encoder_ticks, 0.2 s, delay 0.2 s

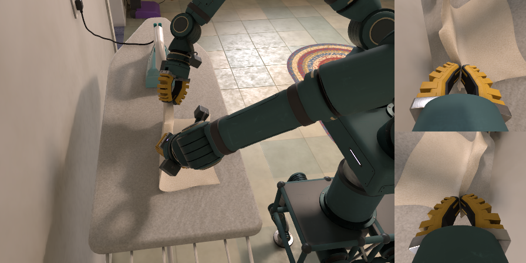R joints 11 42 10 95 31 30 25, 646 -102 970, 30 63 -72, 75 31 59, 2. L joints 11 45 11 90 26 34 27, 660 95 968, 26 -64 -72, -73 36 -58, 2. Torso joints 105. Camera 671 619 1514, -10 -73 -68, -99 13 0
2173,2531,2159,3129,2404,2386,2328,2,2174,2565,2171,3068,2348,2433,2355,2,105

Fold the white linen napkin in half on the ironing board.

2274,2518,2264,3224,2383,2319,2107,5,2265,2544,2265,3172,2324,2364,2140,4,105
